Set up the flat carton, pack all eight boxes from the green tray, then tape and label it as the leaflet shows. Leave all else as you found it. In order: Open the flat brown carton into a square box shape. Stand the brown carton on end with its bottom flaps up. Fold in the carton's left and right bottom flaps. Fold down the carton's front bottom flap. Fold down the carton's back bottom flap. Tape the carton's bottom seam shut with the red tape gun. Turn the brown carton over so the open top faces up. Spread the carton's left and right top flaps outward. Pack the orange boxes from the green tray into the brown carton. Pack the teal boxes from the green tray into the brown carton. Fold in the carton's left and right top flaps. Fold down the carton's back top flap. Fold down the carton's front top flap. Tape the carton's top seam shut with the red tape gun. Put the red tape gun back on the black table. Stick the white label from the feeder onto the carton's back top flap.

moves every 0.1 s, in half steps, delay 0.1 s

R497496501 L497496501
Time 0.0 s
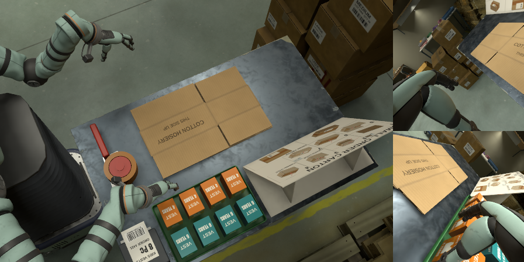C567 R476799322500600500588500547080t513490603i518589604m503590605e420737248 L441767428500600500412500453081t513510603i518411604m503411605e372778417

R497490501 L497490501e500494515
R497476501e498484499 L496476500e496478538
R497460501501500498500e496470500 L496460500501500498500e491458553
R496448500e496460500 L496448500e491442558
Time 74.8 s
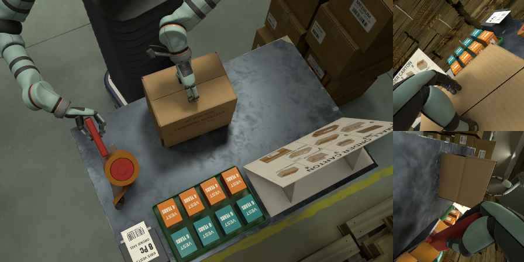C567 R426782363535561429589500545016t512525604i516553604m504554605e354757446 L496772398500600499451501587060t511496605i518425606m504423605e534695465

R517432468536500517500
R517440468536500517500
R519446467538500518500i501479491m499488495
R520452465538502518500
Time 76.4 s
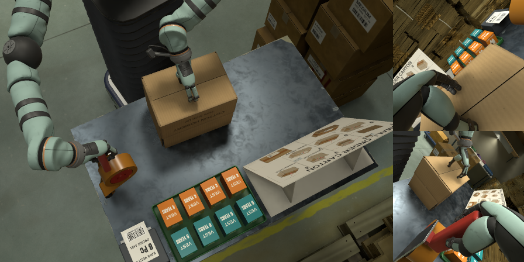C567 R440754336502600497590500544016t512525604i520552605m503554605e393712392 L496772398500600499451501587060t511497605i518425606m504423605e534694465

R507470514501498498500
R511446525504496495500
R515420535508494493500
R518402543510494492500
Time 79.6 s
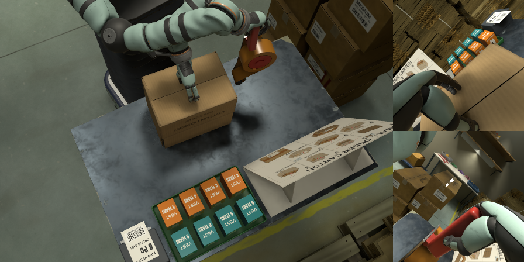C567 R542727420513598514591482537015t517524604i519553605m503551604e450717408 L496772398500600499451501587060t512497605i518424606m504423605e534695465

R485498495e484508491
Rt501534483m501491496e495502497
hold
hold
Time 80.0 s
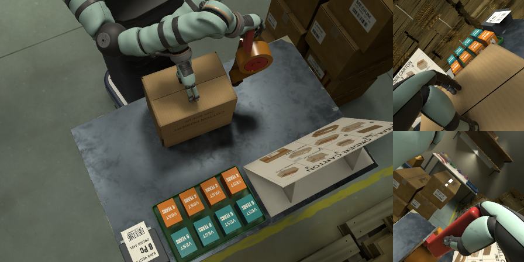C567 R540727419515598514591481536015t517524604i519553605m504551604e448718407 L496772398500600499451501587060t512497605i518424606m504423605e534694465

R496498505 L501512503502500501500
R489498506
R484498501
R481498498497498503500
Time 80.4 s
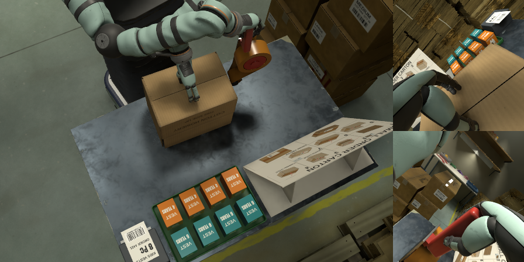C567 R539728420515598514591481536015t516524604i519553605m504552604e446719406 L496772398500600499451501587060t512497605i518424606m504423605e534695465

R482496496496498509500
R485494495493498515500t501533484
R491496496490498522500
R498494499488498530500
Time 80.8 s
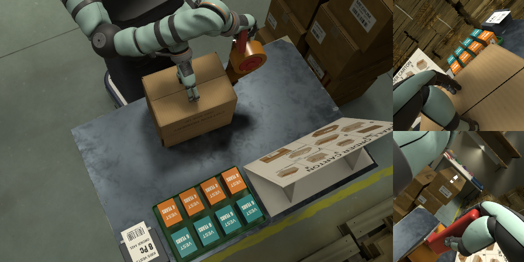C567 R535728418504600509592493539016t514524604i519552605m504552604e446714405 L496772398500600499451501587060t512497605i518424606m504423605e534695465

R499492502489498528500
R497490501492500523500
R494482499i497475488m500487494
R490474498497500505500t502529485i497473487
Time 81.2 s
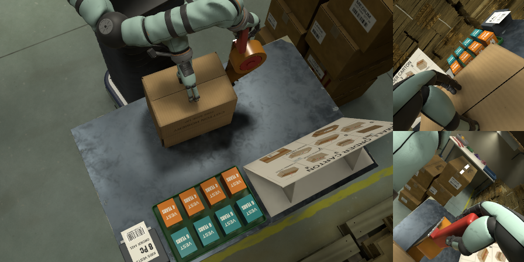C567 R535727419490599504592507539016t514527604i519556606m504556605e450707406 L497772398499600499451501587061t513497605i519424606m504423605e534695465

R488466497
R488462497498500504500
R489462495499500502500
R486464496500500500500
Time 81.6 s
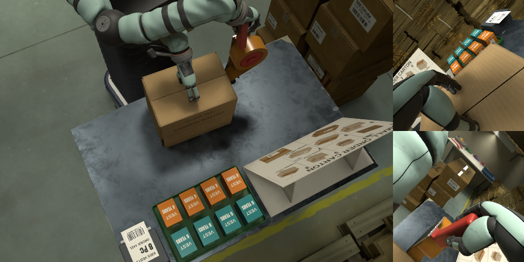C567 R534720418493600505592505539016t514527603i519556606m504556605e449703405 L497772398499600499451501587061t512497605i519424606m504423605e534695465

R483472494500500500500
R479480493500500500500
R485486495
R492494498500500504500
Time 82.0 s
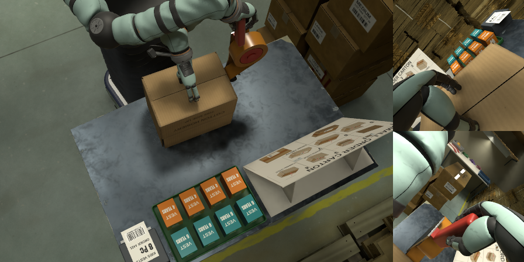C567 R531715417497600506592500539016t514527603i519556606m504556605e446703403 L497772398500600499451501587061t512497605i519424606m504423605e534695465

hold
R496498500
hold
R492492494499500502500
R487488490502500501500
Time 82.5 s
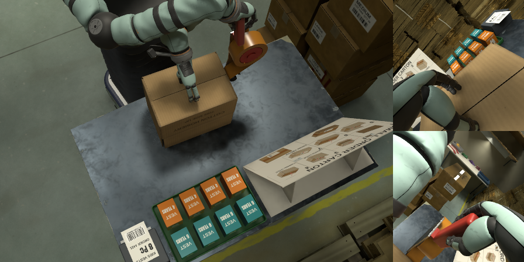C567 R531715417498600507592500539016t513527603i519556606m504556605e446703403 L497772398499600499451501587061t512497605i519424606m504423605e534695465

R482490487503500497500
R477492487505500494500
R472494489504500491500
R472494489504500491500
